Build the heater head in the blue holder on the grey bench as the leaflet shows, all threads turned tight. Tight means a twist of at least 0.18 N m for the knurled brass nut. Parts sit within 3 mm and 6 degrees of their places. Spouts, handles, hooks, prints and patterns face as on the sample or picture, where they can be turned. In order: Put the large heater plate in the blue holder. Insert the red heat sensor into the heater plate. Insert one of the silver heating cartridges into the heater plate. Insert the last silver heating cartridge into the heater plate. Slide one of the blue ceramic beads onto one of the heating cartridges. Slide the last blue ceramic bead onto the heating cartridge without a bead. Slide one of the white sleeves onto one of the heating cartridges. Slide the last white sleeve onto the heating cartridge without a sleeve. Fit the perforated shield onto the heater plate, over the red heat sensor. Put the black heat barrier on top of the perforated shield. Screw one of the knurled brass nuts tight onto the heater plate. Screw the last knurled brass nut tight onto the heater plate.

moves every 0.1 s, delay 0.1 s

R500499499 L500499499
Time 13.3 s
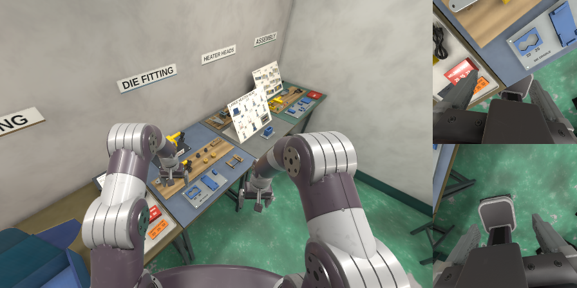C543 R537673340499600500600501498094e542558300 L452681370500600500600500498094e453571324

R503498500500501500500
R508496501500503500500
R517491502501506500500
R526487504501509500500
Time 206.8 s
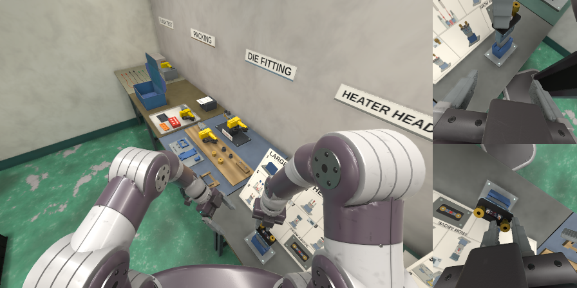C543 R540665315497600497404498526026e544545285 L510668323563572470456500410094e464570303

R499498499503500500500
R499498499503499499500
hold
hold
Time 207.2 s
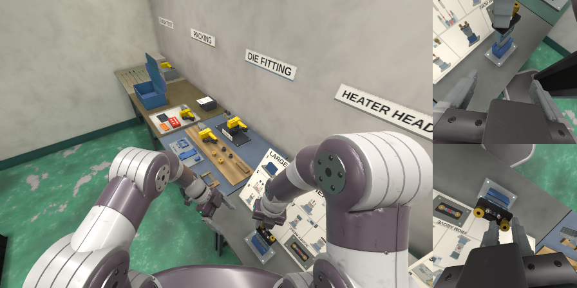C543 R540665315498600501403498525026e544544283 L510668323563572470456500410094e464570303

hold
R500499499500500500474
hold
hold
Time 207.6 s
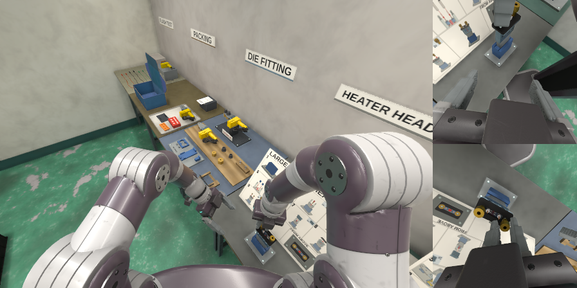C543 R540664315498600501403498525016e544544283 L510668323563572470456500410094e464570303

hold
R500499499500513500500e500499503
R500500499500535500500
R500500499499549501500
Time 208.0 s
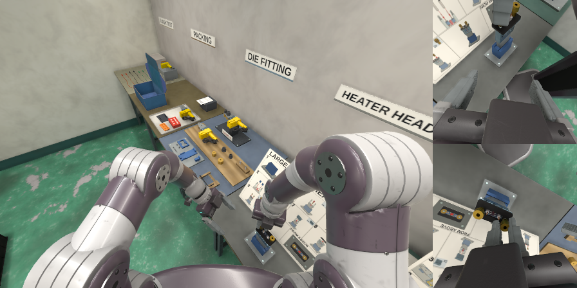C543 R540665315498600502413497549016e544545284 L510669323563572470456500410094e464570303

R500499499499553501500
R500499499499553501500
R499500499499553501500
R499500499498553501500
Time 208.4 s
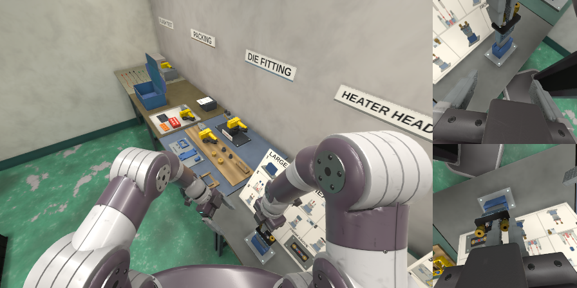C543 R540665315498600502476498597016e544545284 L510669323563572470456500410094e464570303

R499499499498555501500
R500499498499554501500
R500499498499554501500
R499499499499554501500
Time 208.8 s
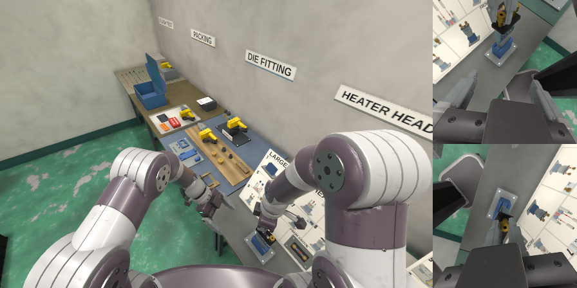C543 R540665315498600502556499583016e544544284 L510669323563572470456500410094e464570303

R499499499498554501500
R499499499498554501500
R499499499499554501500
R499499499499553502500
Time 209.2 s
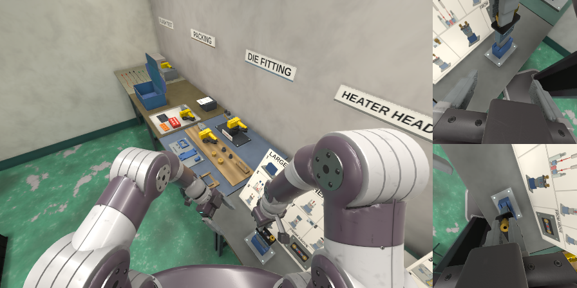C543 R540665315499600501599501515016e544544285 L510669323563572470456500410094e464570303

R499499499499554502500
R499499499499554501500
R499500499499554501500
R499500499499553501500e501501497
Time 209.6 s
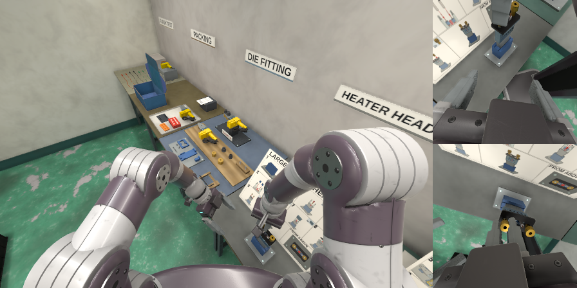C543 R540665315498600501584502446016e544544285 L510669323563572470456500410094e464570303

R500499499500554501500
R500499499500553501500
R499500499499554501500
R499500499499554501500
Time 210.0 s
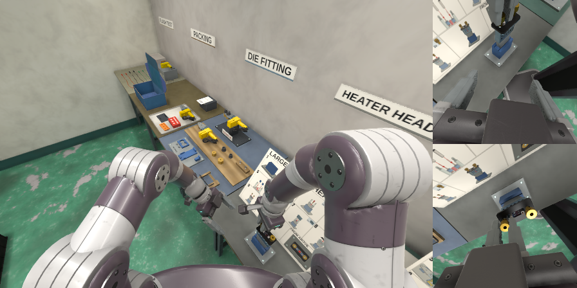C543 R540664315498600501506501400016e544544285 L510668323563572470456500410094e464570303

R499500499500554501500
R500500499500553501500
R500500499499553501500
R500500499499554501500
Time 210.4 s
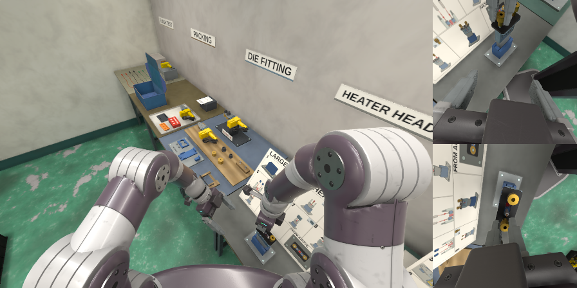C543 R540665315498600501431499428016e544544285 L510668323563572470456500410094e464570303

R500500499499553501500
R499500498500541501510
R499500498500520500500
hold
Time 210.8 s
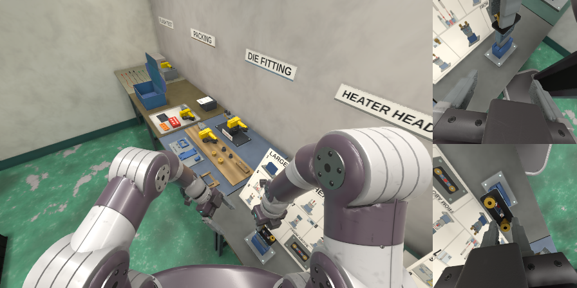C543 R540665315498600501402498479026e544544285 L510668323563572470456500410094e464570303

R500499500
R500499500500487500500
R500499499501465500500
R500499499501451500500
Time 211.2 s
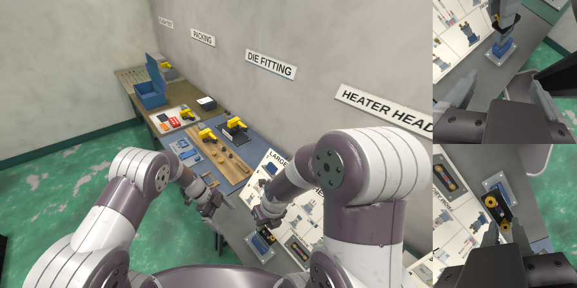C543 R540665315498600501407498464026e544544285 L510668323563572470456500410094e464570303

R500499499501446499500
R499499499501446499500
R499499499501446500500
R500500499501446500500
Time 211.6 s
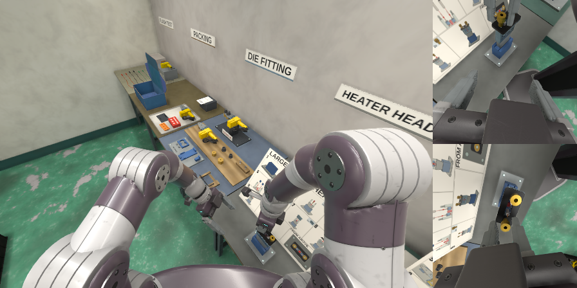C543 R540664315498600501473501404026e544544285 L510668323563572470456500410094e464570303

R500500499501445499500
R500499499501446499500
R500499499501446499500
R500499499501446500500
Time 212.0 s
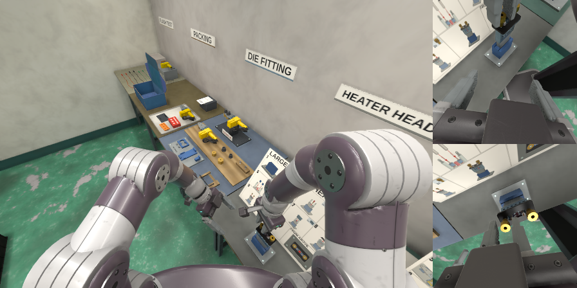C543 R540665315498600501553502415026e544544284 L510668323563572470456500410094e464570303

R500499499501445500500
R500500499501446499500
R500500499501446499500
R500499499501447499500
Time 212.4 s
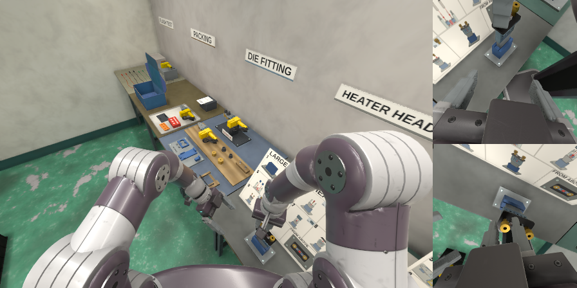C543 R540665315498600501598502483026e544544284 L510668323563572470456500410094e464570303

R500499499501446499500
R499500499501446500500
R499500500501446500500
R500499500502446499500
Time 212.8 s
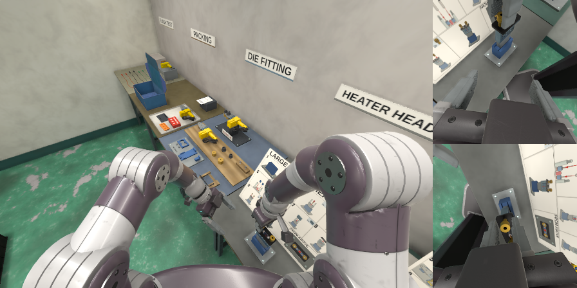C543 R540665315497600501579502561026e544545284 L510668323563572470456500410094e464570303

R500499499502445499500
R500499498501447499500
R500499499501446499500
R500500499501446499500
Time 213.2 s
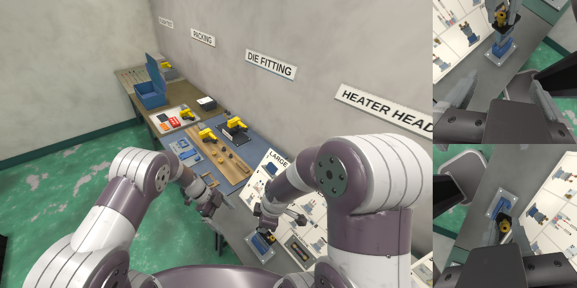C543 R540665315498600501507499600026e544545283 L510668323563572470456500410094e464570303

R500500499501446499500
R500499499501445499500
R500499499501446499500
R500499499501446500500
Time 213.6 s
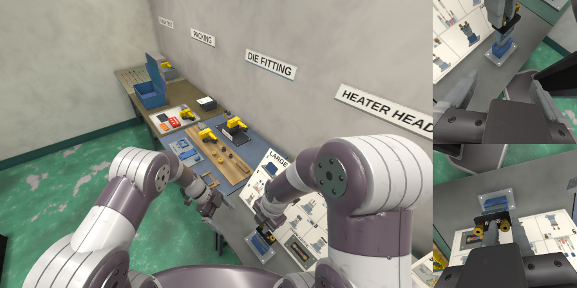C543 R540665315498600501431498572026e544545283 L510668323563572470456500410094e464570303

R500499499501446500500
R500499499501458499500
R499500499501480500500
hold
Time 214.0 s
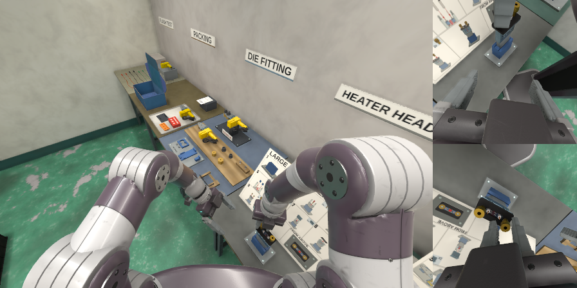C543 R540665315498600501402497521026e544545283 L510668323563572470456500410094e464570303

R500499499
R500499499500501500474
hold
hold
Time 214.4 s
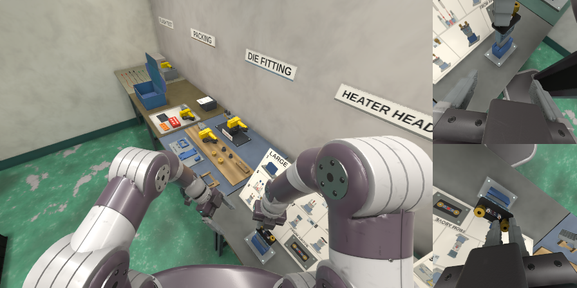C543 R540665315497600501402497521016e544545282 L510668323563572470456500410094e464570303

hold
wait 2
R500499499500523500500
R500499499499546500500
R500499499499553501500
